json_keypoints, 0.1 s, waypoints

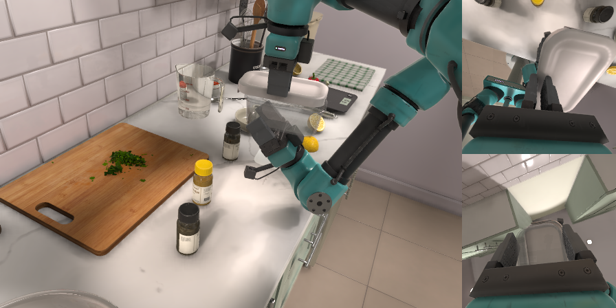R 693 -88 211, 69 18 70, -26 97 1, 77. L 650 -48 305, -2 -3 -100, 23 -97 2, 11. Camera 415 563 566, 39 -74 -54, -85 -51 10
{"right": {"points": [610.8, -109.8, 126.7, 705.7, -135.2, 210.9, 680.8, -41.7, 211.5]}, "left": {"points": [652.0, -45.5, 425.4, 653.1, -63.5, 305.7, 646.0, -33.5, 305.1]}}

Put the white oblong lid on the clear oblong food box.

{"right": {"points": [610.4, -108.9, 127.5, 704.2, -130.9, 211.7, 682.0, -45.1, 212.2]}, "left": {"points": [650.7, -32.4, 411.4, 648.5, -62.3, 294.5, 642.4, -37.3, 291.1]}}
